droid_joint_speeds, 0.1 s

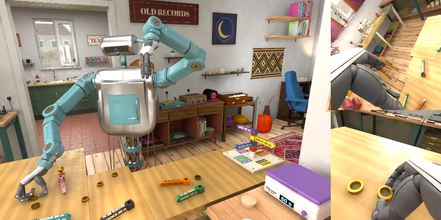R joints 57 30 -79 65 12 -51 130, 648 -252 -2, 44 32 -84, 58 -81 0, 19, tips 17 20 106, 17 65 108, 6 43 75. L joints 125 48 -77 101 87 -99 52, 468 229 495, 0 0 -100, -100 0 0, 96, tips 15 12 123, 21 -106 124, 4 -106 125. Torso joints 384. Base. Camera 1272 389 559, -96 -11 -26, -10 99 -3

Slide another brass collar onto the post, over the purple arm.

[0.04, 0.08, 0.03, 0.18, 0.06, -0.11, -0.05, 0.99, 0.003, 0.028, -0.006, 0.006, -0.030, -0.010, 0.000, 0.000, -0.010, 0.00, 0.00, 0.00, 0.01, 0.00, 0.00, 0.01, 0.00, 0.000, 0.000, 0.000, 0.000, 0.000, 0.000, 0.000, 0.000, 0.000, 0.000, 0.000, 0.000, 0.00]
